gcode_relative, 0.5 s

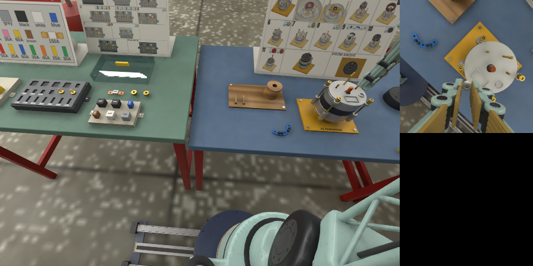R 518 -286 1055, -1 0 -100, 59 -80 0, 15. Base. Camera 48 215 1443, 53 3 -85, 7 -100 0

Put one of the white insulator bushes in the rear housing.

G91 G1 X53.0 Y2.3 Z-23.4 A0.0 B0.2 C36.2 S6.9
